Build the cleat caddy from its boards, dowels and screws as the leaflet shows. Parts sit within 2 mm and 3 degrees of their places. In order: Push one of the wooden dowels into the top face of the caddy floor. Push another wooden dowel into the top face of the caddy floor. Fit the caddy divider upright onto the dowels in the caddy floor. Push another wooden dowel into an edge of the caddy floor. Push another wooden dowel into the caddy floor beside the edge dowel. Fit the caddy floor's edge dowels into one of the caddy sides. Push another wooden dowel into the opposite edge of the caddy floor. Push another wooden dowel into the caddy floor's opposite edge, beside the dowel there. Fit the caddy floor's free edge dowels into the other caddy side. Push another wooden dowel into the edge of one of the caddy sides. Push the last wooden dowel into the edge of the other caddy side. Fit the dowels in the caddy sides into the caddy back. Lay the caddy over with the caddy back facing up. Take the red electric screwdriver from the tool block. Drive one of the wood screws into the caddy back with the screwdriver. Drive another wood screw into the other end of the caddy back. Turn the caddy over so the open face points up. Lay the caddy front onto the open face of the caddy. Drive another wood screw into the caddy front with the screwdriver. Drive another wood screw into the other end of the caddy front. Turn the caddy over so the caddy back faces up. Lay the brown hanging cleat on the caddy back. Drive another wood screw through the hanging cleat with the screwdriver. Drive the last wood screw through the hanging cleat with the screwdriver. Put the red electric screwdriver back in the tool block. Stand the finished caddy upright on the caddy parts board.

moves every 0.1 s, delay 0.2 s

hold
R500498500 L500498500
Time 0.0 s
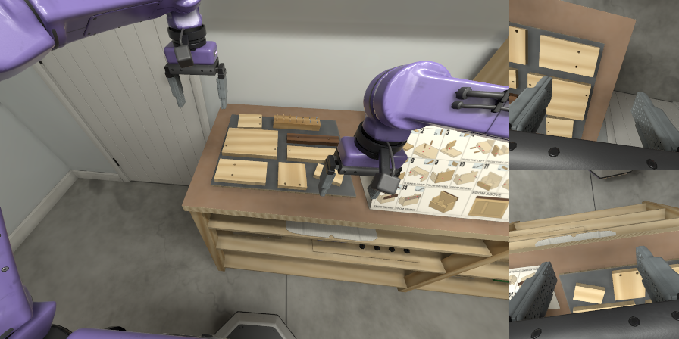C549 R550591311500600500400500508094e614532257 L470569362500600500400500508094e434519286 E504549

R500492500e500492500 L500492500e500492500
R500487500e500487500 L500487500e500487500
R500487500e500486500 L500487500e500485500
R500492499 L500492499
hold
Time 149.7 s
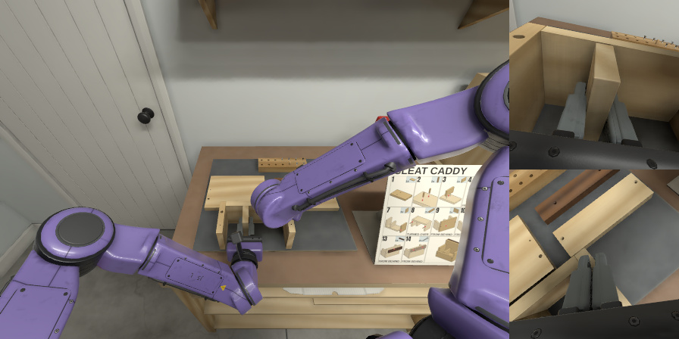C543 R528622342532576556587500450006e571524298 L494642342500521598600500500022e428578290 E485543

hold
R500502500500500500510
R500501500
R500497500
R500491500
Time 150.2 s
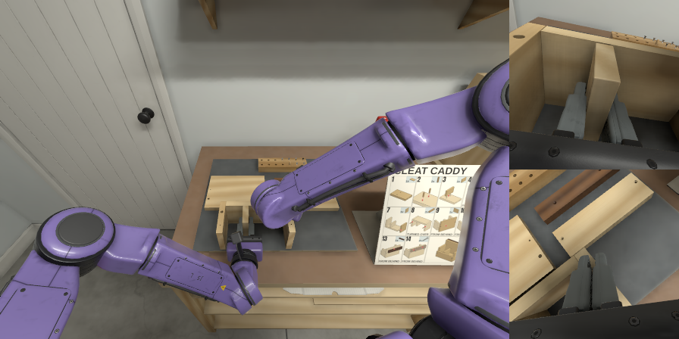C543 R528623342532576556587500450016e571524298 L494642342500521598600500500022e428578290 E485543

R500488500
R500489500
hold
hold
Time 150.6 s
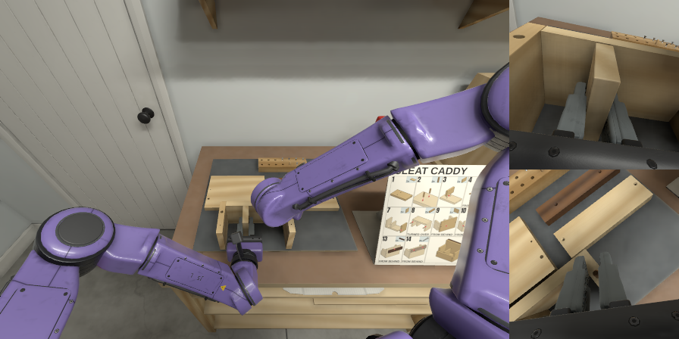C543 R528620342532576556587500450016e572523297 L494642342500521598600500500022e428578290 E485543

hold
R500499500
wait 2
R500500500500500500484
hold
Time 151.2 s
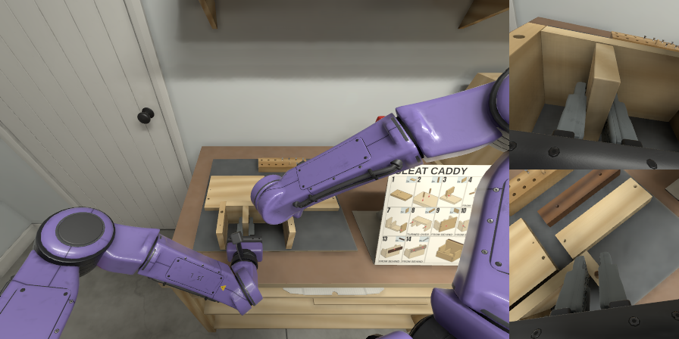C543 R528619342532576556587500450016e572523296 L494642342500521598600500500022e428578290 E485543

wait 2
R500502499
R500506499
R500511499e498506507
R501515500e497507509
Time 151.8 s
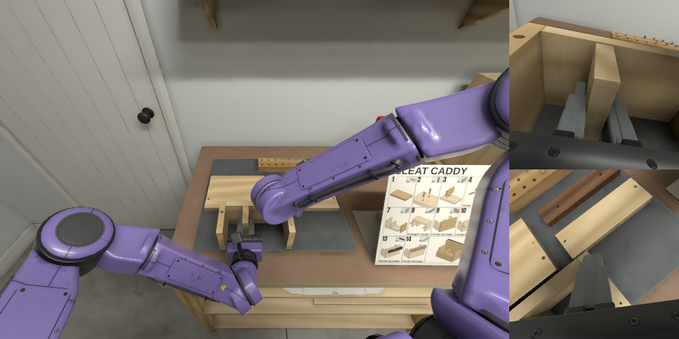C543 R528619342532576556587500450000e572523296 L494642342500521598600500500022e428578290 E485543

R501519500
R501520500
R501521500
R501521500498500501500
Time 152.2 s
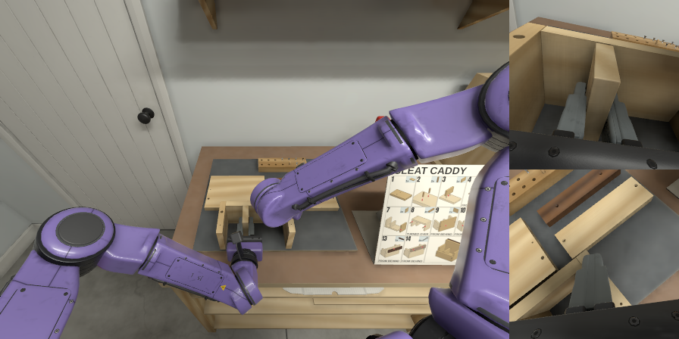C543 R528621343532575558587501450000e571524299 L494642342500521598600500500022e428578291 E485543

R501520500
hold
hold
hold
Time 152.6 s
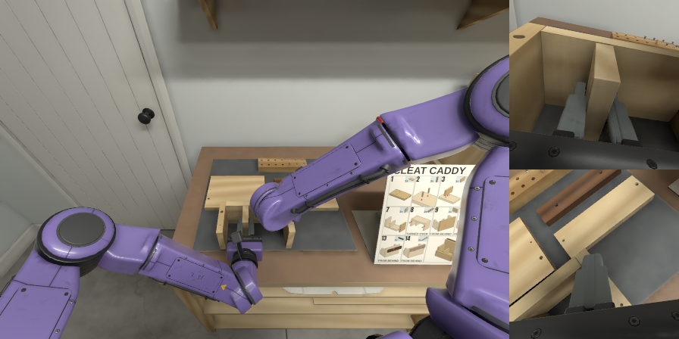C543 R528623343533574559587501450000e569524300 L494642343500521598600500500022e428578291 E485543

R501504500496500501519
R501490502e515499494
R503476514496496501500e530500491
R504460530498490501500
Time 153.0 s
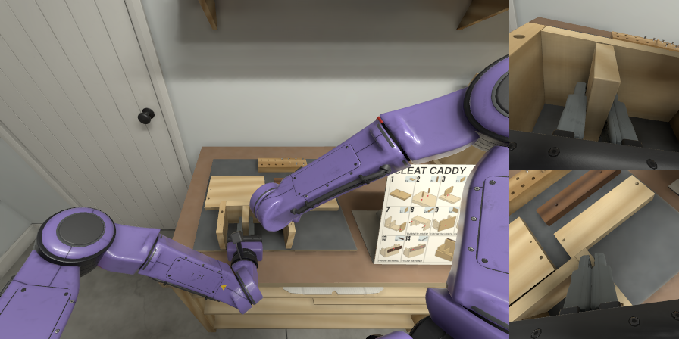C543 R528622342532576557587500450019e570524298 L495641341501521598600500499022e429578290 E485543

R506465548498483501500
R508478563498477500500
R510493574498474500500e546539512
R511504578498474500500e538543516
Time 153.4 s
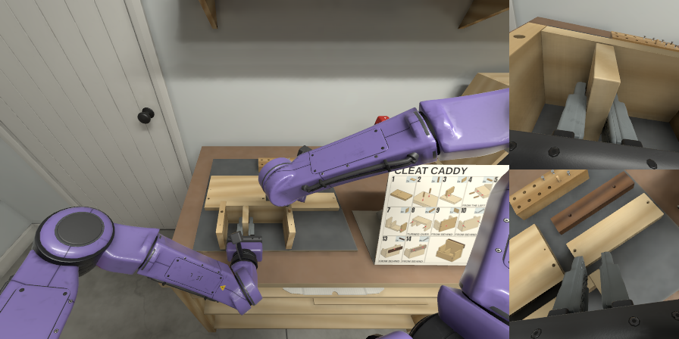C543 R529613355523577559593500463019e584528297 L494642342501521598600500500022e428578291 E485543

R512512578498474500500e528543518
R512517576498475500500e518540519
R511522575498475500500e509538520
R511526573499475501500
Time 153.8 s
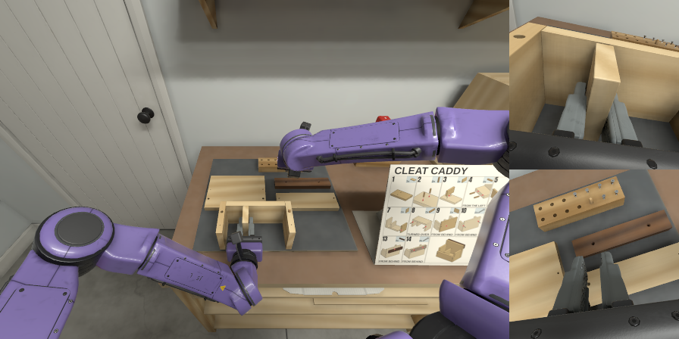C543 R533615379506580560600499491019e594541302 L494642341501521598600500500022e428578290 E485543

R510530569499475501500
R509532564499476501500
R507533555500479501500
R505533545500482501500
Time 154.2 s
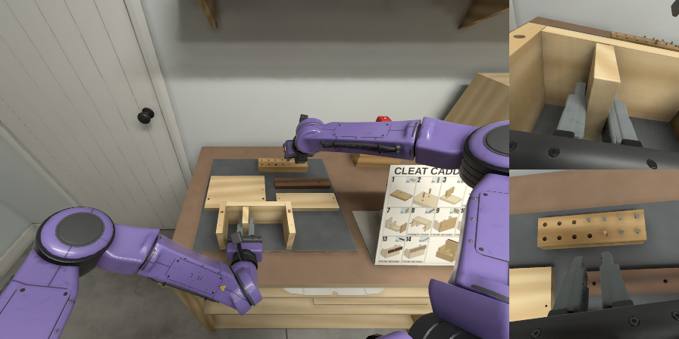C543 R536624401490582557598499517019e593552309 L494642341501521598600500500022e428578290 E485543

R503531532500488501500
R501528521501493501500
R500519511
R499511505501498500500
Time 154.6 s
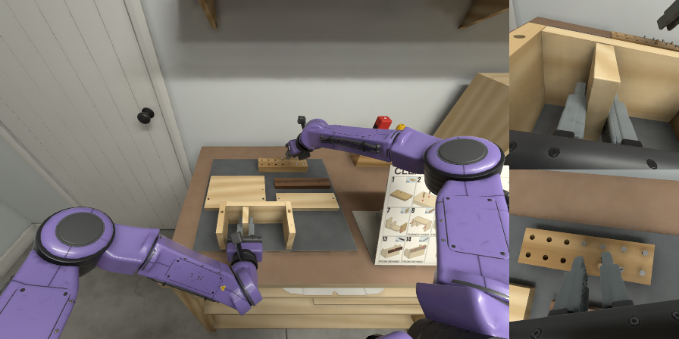C543 R539634413481582554595500533019e588562315 L494642341501521598600500500022e428578290 E485543

hold
hold
R499500499
hold
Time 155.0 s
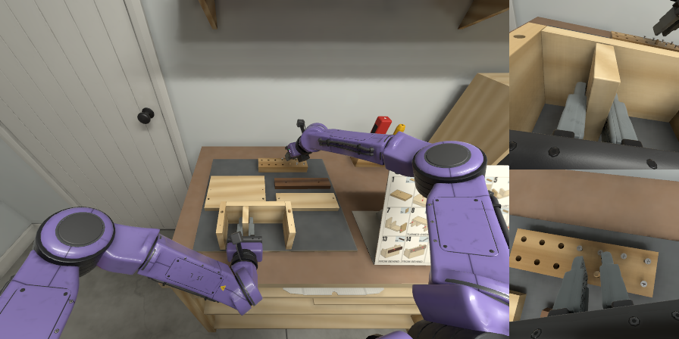C543 R538637415480582554594500534019e587564316 L494642342501521598600500500022e428578290 E485543

R499504499
R499511499
R499516499
R500516499
R500511500
R500506500
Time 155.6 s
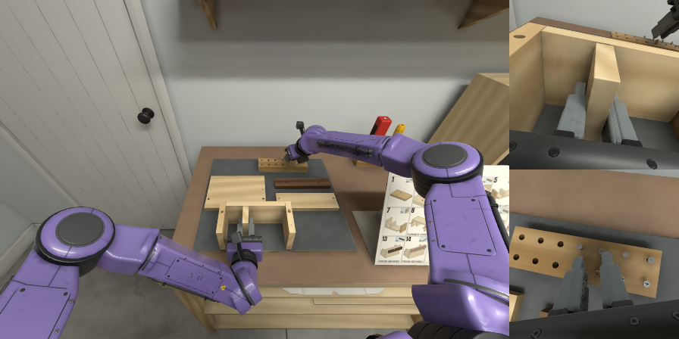C543 R538640415480582554594500534019e587566316 L494642342501521598600500499022e428578290 E485543

hold
hold
hold
R500500499499501500481
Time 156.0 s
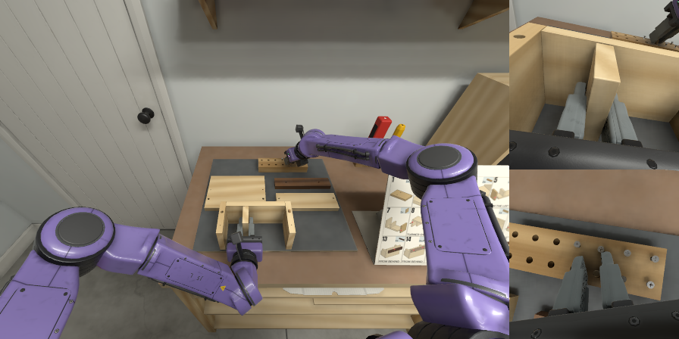C543 R538643415480582554594500534019e586566316 L494642342501521598600500499022e428578290 E485543

Re502503499
hold
R500500500500500500500
hold
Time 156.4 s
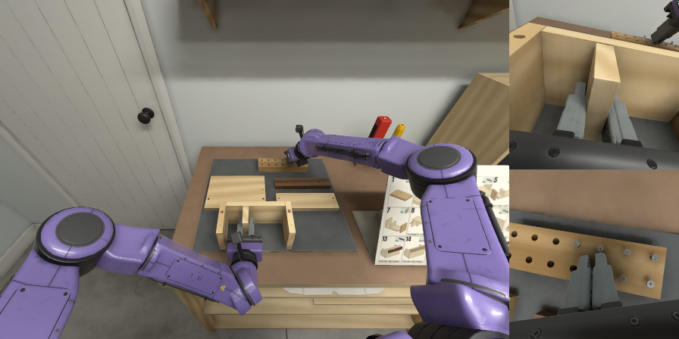C543 R538642415481582554594500533006e586567316 L494642342501521598600500500022e428578290 E485543

hold
hold
hold
R500497500
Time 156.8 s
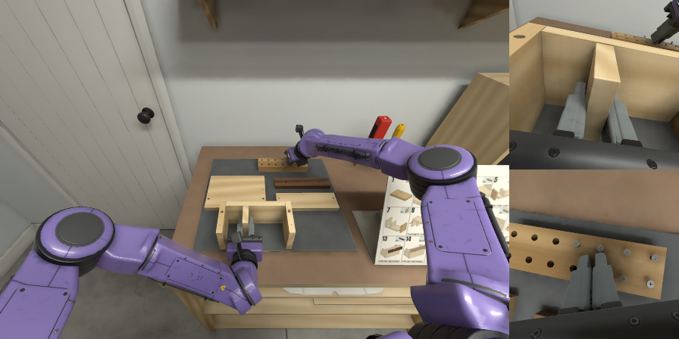C543 R538642415481582554594500534006e587567316 L494642342501521598600500500022e428578290 E485543

R500486500
R498473498500499500500
R488461486500495500500
R476455472500491500500
R463456458500486500500
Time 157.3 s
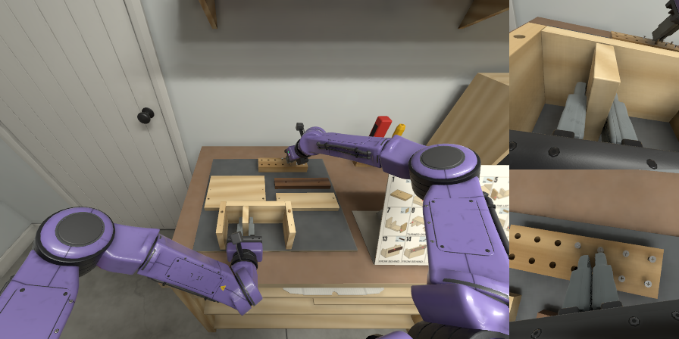C543 R538638414480582554594500534006e588564315 L494642341501521598600500499022e428578290 E485543

R456460449500482500500
R450466443500480500500e516484486
R449471441500479500500
R447475439500479500500
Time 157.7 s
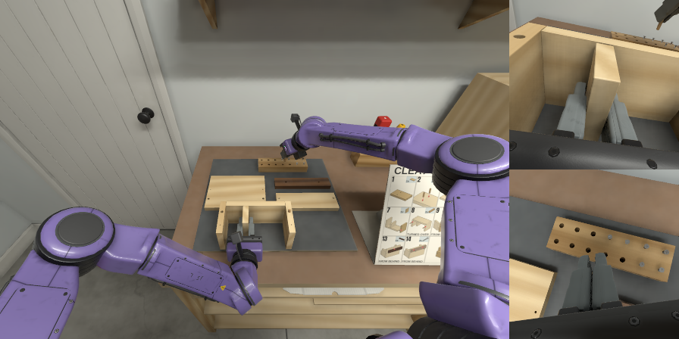C543 R527624402473582551588500547006e593556310 L494642342501521598600500499022e428578290 E485543

R446479438499479500500
R445483436499479500500
R445486435499479500500e495491499
R445489435500479500500
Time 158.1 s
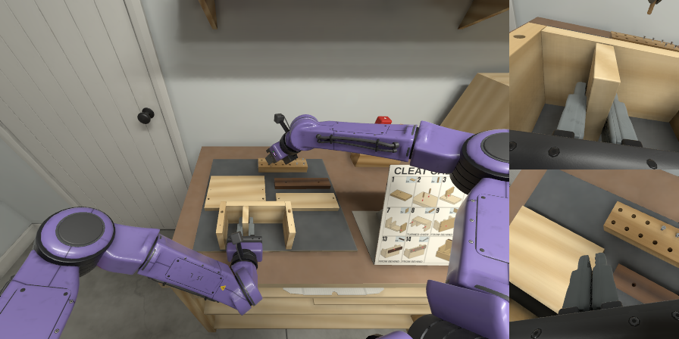C543 R510616383462582544575499566006e595552308 L494642342501521598600500499022e428578290 E485543

R445492435500478500500
R446497435500478500500
R447501436500477501500
R452507441500479501500e479499510
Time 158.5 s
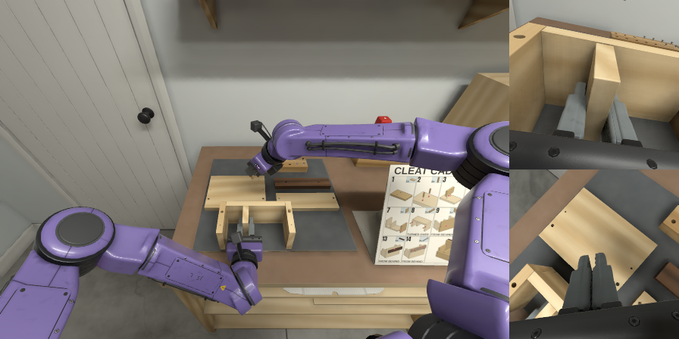C543 R493613363454582534558499581006e591549308 L494642342501521598600500499022e428578290 E485543

R459512449500481501500
R469517462499487500500
R480519475499492500500
R489515486
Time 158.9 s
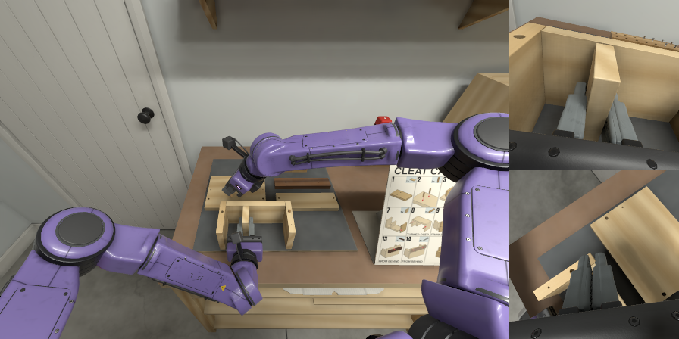C543 R478615345447581523539499592006e585549312 L494642342501521598600500499022e428578290 E485543

hold
hold
hold
hold
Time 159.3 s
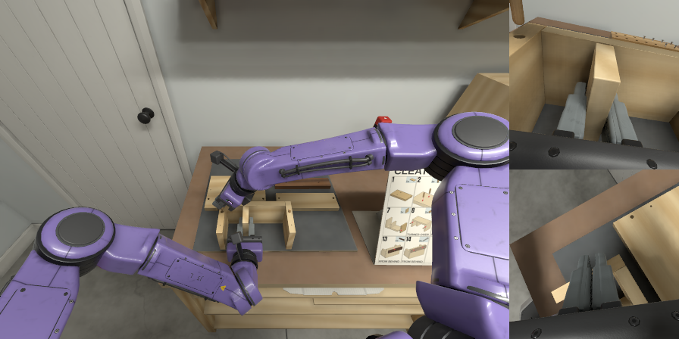C543 R474619341446582520535500594006e582549313 L494642342501521598600500499022e428578290 E485543

R500502500
R499504501
R499507501
R499508500
R500509500
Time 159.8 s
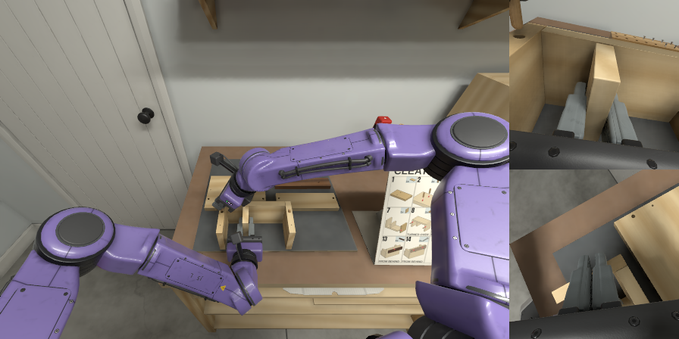C543 R474620341446582520535500594006e582549313 L494642342501521598600500499022e428578290 E485543

R500508500
R500506500
hold
hold
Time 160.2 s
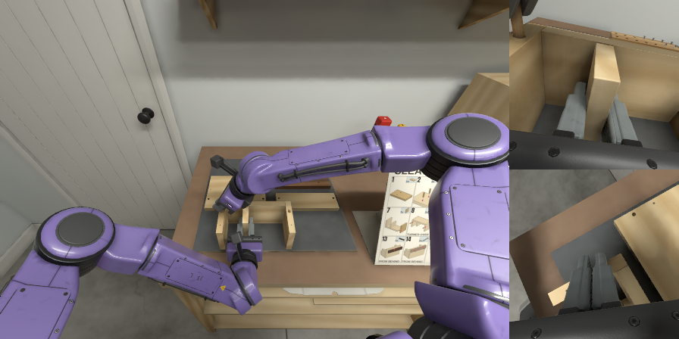C543 R474623341446582520535500594006e581550314 L494642342501521598600500499022e428578290 E485543

hold
R500502500500500500510
R500500500
R499495500
R500489500
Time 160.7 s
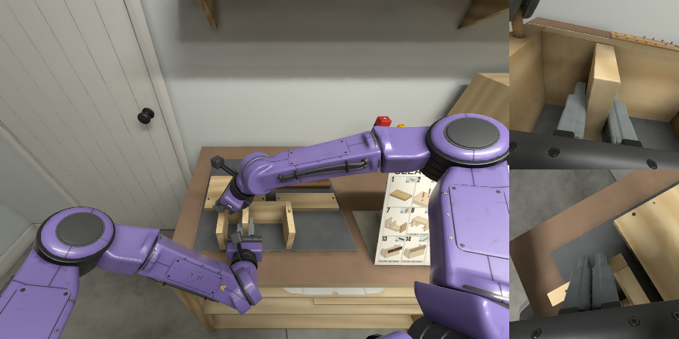C543 R474623341446582520535500594016e581550314 L494642342501521598600500499022e428578290 E485543

R500488500
R500489500
R499493500
hold
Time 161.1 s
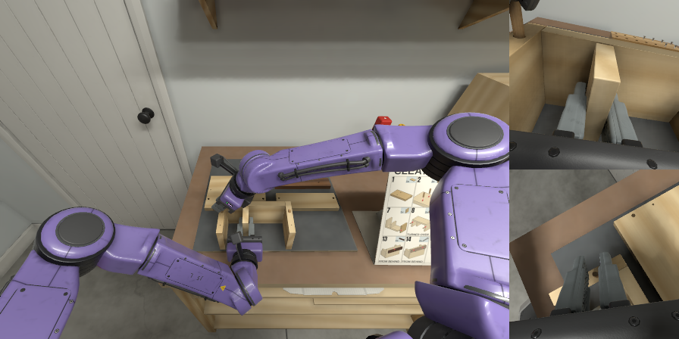C543 R474621341446581520535500594016e582549313 L494642342501521598600500499022e428578290 E485543

hold
hold
R500499499500500500484
hold
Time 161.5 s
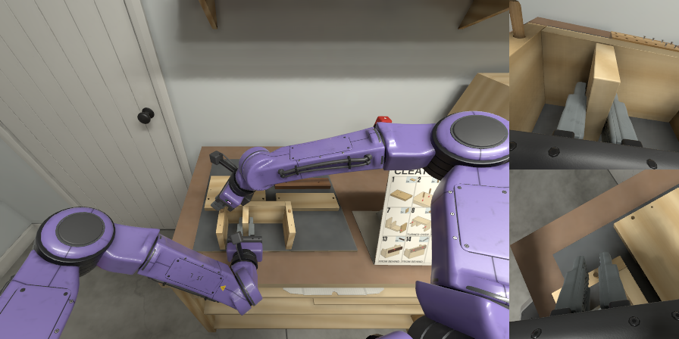C543 R474619341446581520535500594016e582549313 L494642342501521598600500499022e428578290 E485543

hold
R500500500
R500501500
R500505500
R500509500
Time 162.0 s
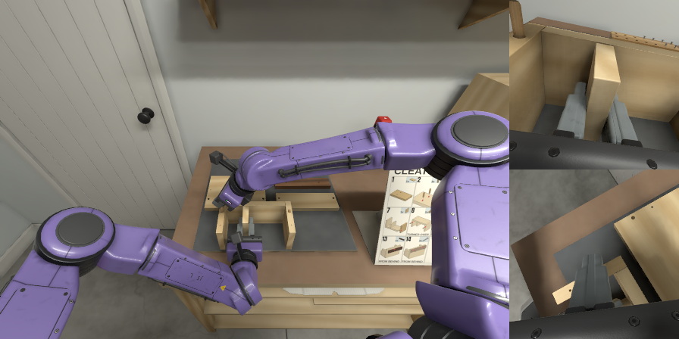C543 R474619341446581520535500594000e582549313 L494642342501521598600500499022e428578290 E485543

R500513500
R500517500500500500500
R500520500e499508504
R500521500e497510505
